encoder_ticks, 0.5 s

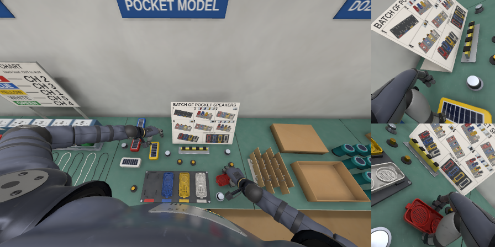R joints -3 49 -55 105 -4 -33 49, 327 -196 22, 0 0 -100, 90 44 0, 53, tips 15 12 124, 23 80 125, 6 80 125, -10 40 63, -21 39 57. L joints 46 61 -93 94 42 -16 27, 462 279 82, 0 0 -100, -83 56 0, 69, tips 15 -4 124, 24 -89 125, 6 -89 125, -10 -40 66, -21 -40 59. Torso joints 880. Base. Camera 122 14 801, 57 11 -81, 20 -98 0
2018,2608,1422,3246,1998,1670,2602,53,15,12,124,23,80,125,6,80,125,-10,40,63,-21,39,57,2574,2736,992,3112,2522,1863,2350,69,15,-4,124,24,-89,125,6,-89,125,-10,-40,66,-21,-40,59,880,0,0,2048

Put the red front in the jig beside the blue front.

2155,2588,1318,3337,2112,1567,2481,38,16,35,121,22,69,124,6,67,123,-10,41,57,-21,40,53,2575,2737,991,3112,2523,1863,2349,69,15,-5,124,24,-89,125,6,-89,125,-10,-40,66,-21,-40,59,880,0,0,2048
